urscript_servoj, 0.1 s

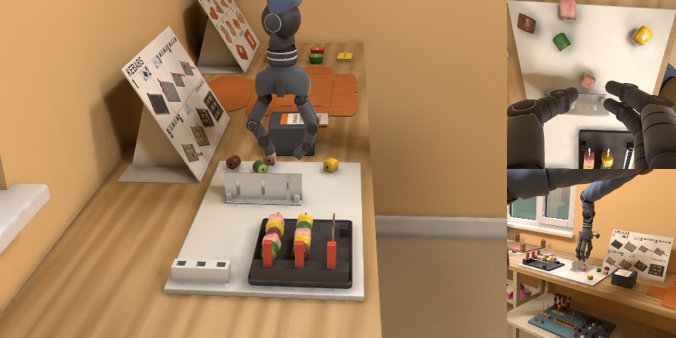R joints 110 24 -116 113 -67 10 -21, 684 -48 110, 0 1 -100, -96 -29 0, 40, tips 0 -32 177, 15 31 178, -15 31 178. Torso joints 712. Base. Camera 147 1182 651, 41 -82 -40, -90 -43 -4
servoj([1.9234, 0.4221, -2.0191, 1.9637, -1.1705, 0.1831, -0.3614])
rq_move(188)
set_thumb([0.000, -0.032, 0.177])
set_index([0.015, 0.031, 0.178])
set_middle([-0.015, 0.031, 0.178])
set_torso([0.712])
set_base([0.000, 0.000, 0.0000])

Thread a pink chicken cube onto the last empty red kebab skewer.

servoj([1.9360, 0.4718, -2.0526, 1.9235, -1.1691, 0.1877, -0.4460])
set_torso([0.711])
